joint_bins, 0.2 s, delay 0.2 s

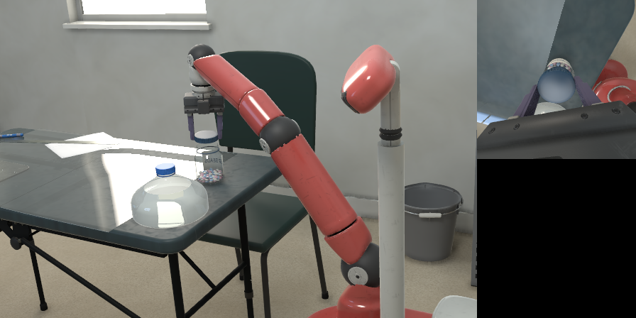R joints -3 30 -39 42 20 108 -144, 580 -129 877, 7 -3 -100, -86 -51 -5, 67. Torso joints 190. Camera -474 1389 1452, 50 -80 -34, -86 -50 -8

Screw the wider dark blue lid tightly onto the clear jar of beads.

127 127 128 130 127 127 128 133 128
